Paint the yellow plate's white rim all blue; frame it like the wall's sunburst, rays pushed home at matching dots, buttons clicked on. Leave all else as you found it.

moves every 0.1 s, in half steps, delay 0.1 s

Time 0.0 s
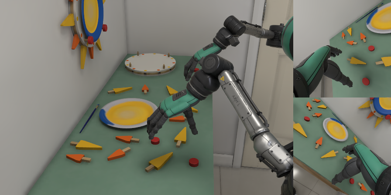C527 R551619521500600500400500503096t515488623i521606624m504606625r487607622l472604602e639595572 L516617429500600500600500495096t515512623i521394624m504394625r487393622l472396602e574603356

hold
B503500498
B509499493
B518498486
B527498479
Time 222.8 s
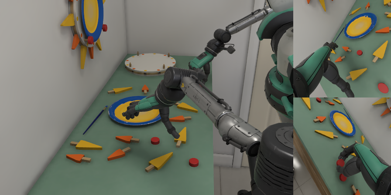C527 R552638547500600500407500464022t515527624i524563626m506565625r490543556l478542550e650557572 L503621439500600500570500429096t515536606i521370607m504370608r487369605l469375583e553574342

R498524492500482500500
R499532494
R501532497
R500524500
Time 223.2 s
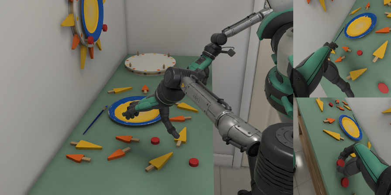C527 R552642545500600500413500451022t515527624i524563626m506565625r490543556l478542550e646560575 L503621439500600500570500429096t515536606i521370607m504370608r487369605l469375583e553574342

hold
hold
R502500499
hold
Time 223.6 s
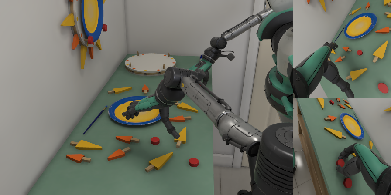C527 R552646545500600500413500451022t515527624i524563626m506565625r490543556l478542550e645561576 L503621439500600500570500429096t515536606i521370607m504370608r487369605l469375583e553574342

hold
R500500500
Rt500510498i500496499m500494498
Rt500503499i500499499m500498499
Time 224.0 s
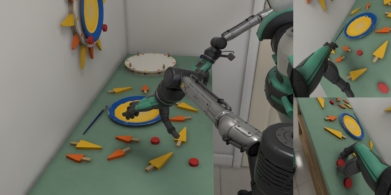C527 R552646545500600500413500451022t515527624i524563626m506565625r490543556l478542550e645560575 L503621439500600500570500429096t515536606i521370607m504370608r487369605l469375583e553574342

Rt500499500i500501500m500501500
Rt500499500i499502500
Rt500499500i499502500m500502500
Rt500498500i500503500m500503500
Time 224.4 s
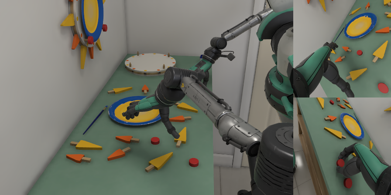C527 R552646545500600500413500451025t515525624i524564626m506566625r490543556l478542550e645561575 L503621439500600500570500429096t515536606i521370607m504370608r487369605l469375583e553574342

Rt500495500i500507500m500506500r500499501l500499501
Rt500491500i500511500m500508500r500499502l501497503
Rt500494500i500510500r500499505l500499504
Ri500508500r500499504l501498505
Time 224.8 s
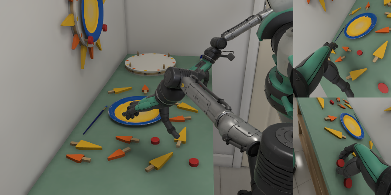C527 R552646545500600500413500451035t515521624i523570626m506572625r490542557l478541551e645561576 L503621439500600500570500429096t515536606i521370607m504370608r487369605l469375583e553574342

Ri500502500r500499507l500499506
Rl501499504
Rr500499505l500501503
R500498500i500499500r500500502l501500501
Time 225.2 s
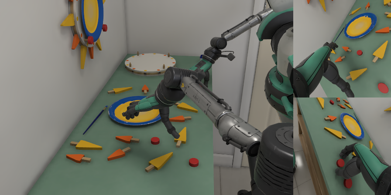C527 R552646545500600500413500451044t515518624i523577626m507576625r490541564l478539558e645561576 L503621439500600500570500429096t515536606i521370607m504370608r487369605l469375583e553574342

Rl500500501
hold
R500496500
R500488500
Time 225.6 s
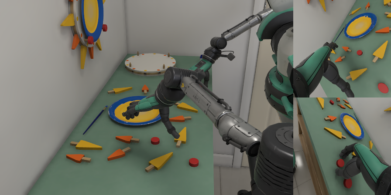C527 R552645545500600500413500451043t515518624i523576626m507576625r490540566l479539559e645561575 L503621439500600500570500429096t515536606i521370607m504370608r487369605l469375583e553574342

R500478500t500503500i500497500m500497500
R497468504t500502500i500498500m500499500
R493462512500502500500t501508499i500496499m500496499r500500499l501500499
R479466539500510500500t500503500i500497500m500498500r500500501l501500500
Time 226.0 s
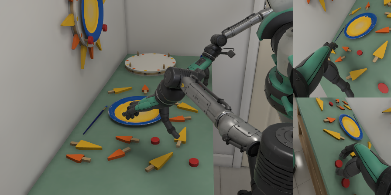C527 R551642545500600500413500451040t515519624i523574626m506574625r490540566l478539559e646560575 L503621439500600500570500429096t515536606i521370607m504370608r487369605l469375583e553574342

R464474567500520500500t500506499i500496499m500496499r500500499e494514505
R450482589500526500500t500499500i500499500m500499500r500500501l500500501
R444484599500528500500t500504500i500498500m500497500r500500499l500501500
R444484603500528500500t500498501i500501501m500501501r500500501l500500501
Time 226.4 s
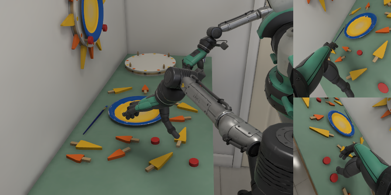C527 R545636557500600500408500461031t515524624i523570625m506571625r490540566l479539559e645562575 L503621438500600500570500429096t515536606i521370607m504370608r487369605l469375583e553574342

R444484603500530500500
R443482602501530502500
R443484602501530502500
R444484603502528499500
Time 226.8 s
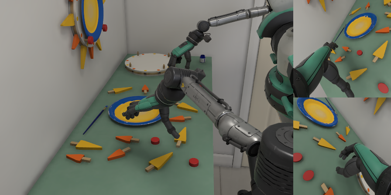C527 R533633577500600499402500481033t515523625i523571626m506571626r490540566l479539560e638566579 L503621439500600500570500429096t515536606i521370607m504370608r487369605l469375583e553574342

R445484601502528499500
R447484593503526501500
R455486580503524501500
R466490559503518501500
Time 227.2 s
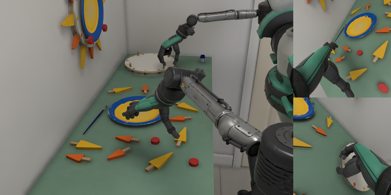C527 R522630597500600499400500500034t515523625i523571626m506571626r490540566l479539560e628572581 L503621439500600500570500429096t515536606i521370607m504370608r487369605l469375583e553574342

R478492537503512501500
R491496518
hold
hold
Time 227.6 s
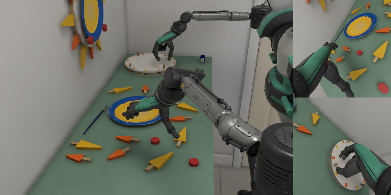C527 R517628606500600500400500509034t515523625i523571626m506571626r490540566l479539560e621576582 L503621439500600500570500429096t515536606i521370607m504370608r487369605l469375583e553574342

R500500500500500500500
hold
hold
R502520499
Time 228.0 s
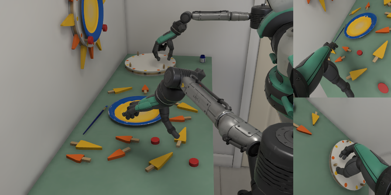C527 R517628606500600500400500509034t515523625i523571626m506571626r490540566l479539560e621576582 L503621439500600500570500429096t515536606i521370607m504370608r487369605l469375583e553574342

R503542501
R503552501
R502544499
R502526499
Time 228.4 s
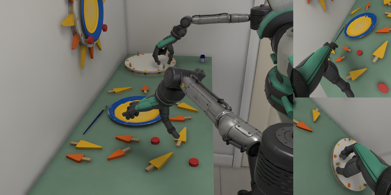C527 R517635606500600500400500509034t515523625i523571626m506571626r490540566l479539560e621577582 L503621439500600500570500429096t515536606i521370607m504370608r487369605l469375583e553574342

hold
R500500500
Rt500504500i500496500m500496500
Rt500506500i500493500m500494500
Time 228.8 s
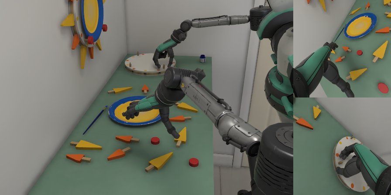C527 R517638606500600500400500509034t515523625i523571626m506571626r490540566l479539560e621577582 L503621439500600500570500429096t515536606i521370607m504370608r487369605l469375583e553574342

hold
Rt500505500i500493500m500494500
Rt500505500i500493500m500494500
Ri500493500m500494500
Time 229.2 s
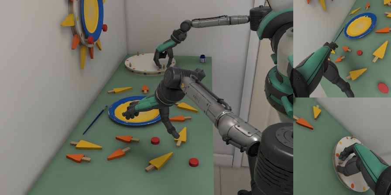C527 R517638606500600500400500509021t515529625i523564626m506565626r490540566l479539560e621577582 L503621439500600500570500429096t515536606i521370607m504370608r487369605l469375583e553574342

Rt500505500i500493500m500494500
Rt500505500i500493500m500494500
Rt500505500i500493500m500494500
Rt500505500i500494499m500494499
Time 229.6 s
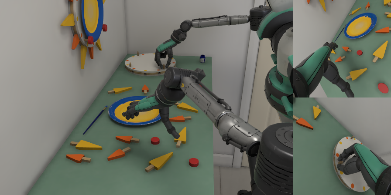C527 R517638606500600500400500509008t515534625i523556626m506558626r490540566l479539560e621577582 L503621439500600500570500429096t515536606i521370607m504370608r487369605l469375583e553574342

Rt500505500m500499499
Rt500504498i500496498m500497498r500500499l500500499
Rt500508497i499496499m499495497r500500497l500500497
Rm499494497l501500497
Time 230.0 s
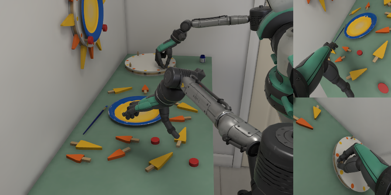C527 R517638606500600500400500509002t516537625i524550625m507556626r490540566l479539560e621577582 L503621439500600500570500429096t515536606i521370607m504370608r487369605l469375583e553574342

Rt500508497m499493497r500500497
Rr500500497l501501497
Rm500494498r500500497
Rt500508498r500500497
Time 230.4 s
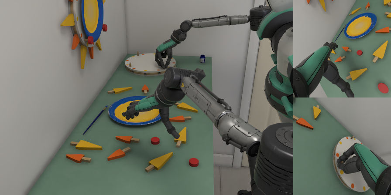C527 R517638606500600500400500509000t516537624i523549625m506555625r490540563l479539557e621577582 L503621439500600500570500429096t515536606i521370607m504370608r487369605l469375583e553574342

R502498499r500500497l500500498
R508498489
R515498481r500501497l500500498
R522500472
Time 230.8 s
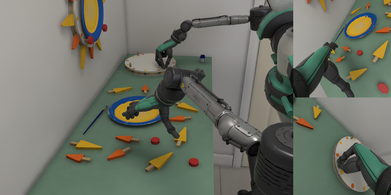C527 R518638606500600500400500509000t515538624i523549625m506556626r491540559l479540554e621577582 L503621439500600500570500429096t515536606i521370607m504370608r487369605l469375583e553574342

R524500466t501508497i499496498m500491496l500501498
R527500464t501508497m500489495r499501499
R524502468t501508497i499495498r499501499
R517502476l500501499
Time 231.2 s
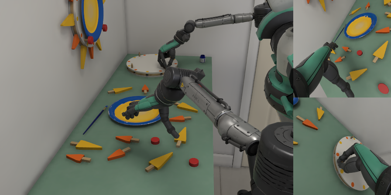C527 R521638602499600500400499509000t515541623i523549625m506559627r490541557l479541552e626574582 L503621439500600500570500429096t515536606i521370607m504370608r487369605l469375583e552574342

Rr500501499
hold
Rr500501499
Rt501508497
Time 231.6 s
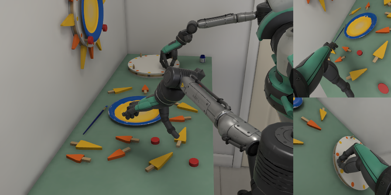C527 R523638600500600500400499509000t515541623i524548625m507558627r490542556l478542551e628572581 L503621439500600500570500429096t515536606i521370607m504370608r487369605l469375583e552574342

R506500490t501513495i498494497m499488494
R514500484t502514494i498493497m499487494
R520500477
R525500470t502513495
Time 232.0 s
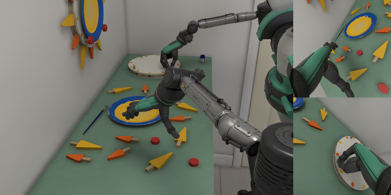C527 R524638599500600500400500509000t515541623i524548625m507559627r490543556l478542551e629572581 L503621439500600500570500429096t515536606i521370607m504370608r487369605l469375583e553574342

R526500467
R527500469
R525500470
R524500472
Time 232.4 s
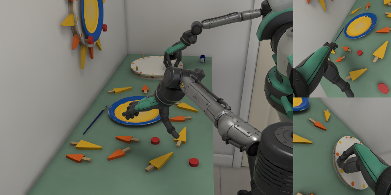C527 R528638594500600500400499509000t515542623i524548625m507559627r490543556l478542551e633569580 L503621439500600500570500429096t515536606i521370607m504370608r487369605l469375583e553574342

R522500476
Re510500497
Rm499485493
hold
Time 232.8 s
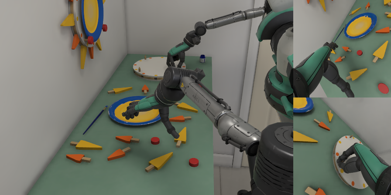C527 R531638591500600500400500509000t515542623i524548625m507559627r490543556l478542551e636566579 L503621439500600500570500429096t515536606i521370607m504370608r487369605l469375583e552574342

R504500494
Rm498486493
Lt500498502i501503503m500501501r500502501
Lt501491508i502506507m501507507r500525509l501508508
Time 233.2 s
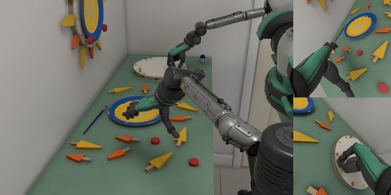C527 R532638590500600500400500509000t516541623i524548625m507558627r490543556l478542551e636567579 L503621439500600500570500429096t515536606i521370607m504370608r487369605l469375583e552575342

Lt500483513i502518514m501515512r500567502l503538522
Lt499481513i502520514m502518514r501581476l508574509
Lt499484509i501514509m501513509r503563453l509576473
R500500500 Lt501490505i500510505m501512507l506548458
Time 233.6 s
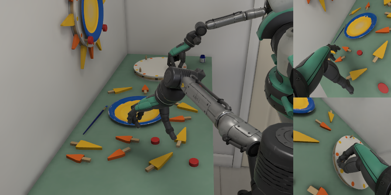C527 R532638590500600500400500509000t516541623i524548625m506557626r490543556l478542551e636567579 L503621439500600500570500429096t515522618i523384620m505382619r488431608l473412604e553575342

Li500505502m500507503r501507482l502515466
Rt500513495i497494498m500489495 Lt500498501r500501497l500501487
Rt500509496i498496498m500492496 Lr500500498l501500496
Rt499501499i500501500m500502501
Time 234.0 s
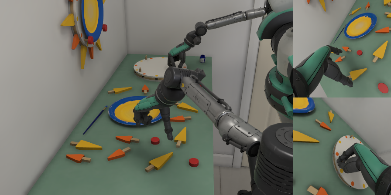C527 R532638590500600500400500509000t516542623i524547624m506551624r490543556l478542551e636567579 L503621439500600500570500429096t516512623i524395624m506393625r490460569l478461562e552575342

R498498501t500496500i502503500m500506502 Ll501500499
Rt500495500i502504501m500507502 Ll500500499
Rt501495501i502505501
R498500501t501495501m500505501
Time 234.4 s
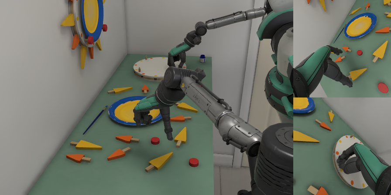C527 R532638590500600500400500509000t514540622i525548624m506555625r490543556l478542551e636567579 L503621438500600500570500429096t515512623i524395625m506393625r490459567l479461560e552575342

Rt501493501i502509501m500507501r500499501l500499501
Rt500488501i500520501m500513500r500497503
Rt500485501i500526500m500517499r500498506l501498505
Rt500489501i496525498r500499504l501499504
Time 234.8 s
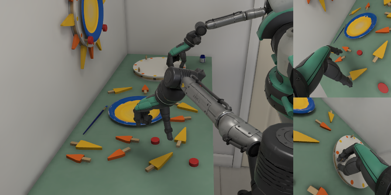C527 R532638590500600500400500509012t515532623i526556625m506564626r490541557l478541551e636567579 L503621438500600500570500429096t515512623i524395625m506393625r490459566l479461560e553575342

Ri497512498m501504499r500500503
Rt500499500i498499500m501497500r500500502l500501503
Ri500493502r500500502l500500503
Ri501494502r500500502
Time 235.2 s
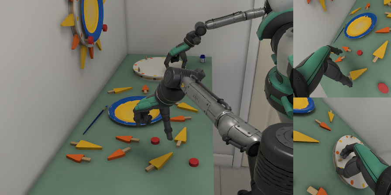C527 R532638590500600500400500509039t515522624i523578624m506574625r490540562l479540556e636567579 L503621439500600500570500429096t515512623i524395625m506393625r490459566l479461560e552575342

R498498501r500500502
Rr500500502l500500501
R499498503r500500502
R499494503r500500502
